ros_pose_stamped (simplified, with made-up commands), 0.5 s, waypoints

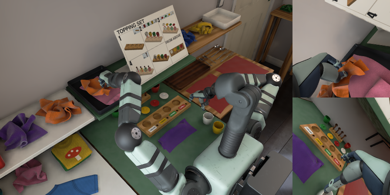R 400 -303 180, 0 0 -100, 100 -1 0, 81, tips 13 -11 103, 18 87 105, 3 90 106, -10 91 103. L 649 115 427, 40 0 -92, -92 1 -40, 0, tips 11 -31 104, 18 -40 105, 4 -41 106, -11 -38 103. Base. Camera -126 573 1165, 54 -49 -69, -68 -73 -1
right_pose: {position: {x: 0.4001, y: -0.3029, z: 0.1798}, orientation: {x: -0.710, y: -0.704, z: 0.000, w: 0.003}}
right_gripper: {position: 0.0806}
right_thumb: {thumb_x: 0.0127, thumb_y: -0.0106, thumb_z: 0.1032}
right_index: {index_x: 0.0177, index_y: 0.0872, index_z: 0.1049}
right_middle: {middle_x: 0.0033, middle_y: 0.0898, middle_z: 0.1055}
right_ring: {ring_x: -0.0101, ring_y: 0.0906, ring_z: 0.1025}
left_pose: {position: {x: 0.6486, y: 0.1151, z: 0.4267}, orientation: {x: -0.687, y: 0.697, z: -0.145, w: 0.146}}
left_gripper: {position: 0.0000}
left_thumb: {thumb_x: 0.0111, thumb_y: -0.0315, thumb_z: 0.1038}
left_index: {index_x: 0.0180, index_y: -0.0402, index_z: 0.1048}
left_middle: {middle_x: 0.0037, middle_y: -0.0410, middle_z: 0.1060}
left_ring: {ring_x: -0.0105, ring_y: -0.0380, ring_z: 0.1027}
base: {forward: 0.0000, left: 0.0000, turn_left: 0.000}

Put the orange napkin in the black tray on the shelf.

right_pose: {position: {x: 0.4003, y: -0.3024, z: 0.1796}, orientation: {x: -0.707, y: -0.707, z: -0.002, w: 0.003}}
right_gripper: {position: 0.0803}
right_thumb: {thumb_x: 0.0131, thumb_y: -0.0101, thumb_z: 0.1040}
right_index: {index_x: 0.0178, index_y: 0.0886, index_z: 0.1051}
right_middle: {middle_x: 0.0034, middle_y: 0.0893, middle_z: 0.1055}
right_ring: {ring_x: -0.0100, ring_y: 0.0905, ring_z: 0.1026}
left_pose: {position: {x: 0.6274, y: 0.1143, z: 0.4017}, orientation: {x: -0.694, y: 0.706, z: -0.099, w: 0.101}}
left_thumb: {thumb_x: 0.0178, thumb_y: -0.0654, thumb_z: 0.0842}
left_index: {index_x: 0.0146, index_y: -0.0183, index_z: 0.0916}
left_middle: {middle_x: 0.0044, middle_y: -0.0283, middle_z: 0.0983}
left_ring: {ring_x: -0.0105, ring_y: -0.0379, ring_z: 0.1026}
base: {forward: 0.0000, left: -0.0009, turn_left: 0.000}
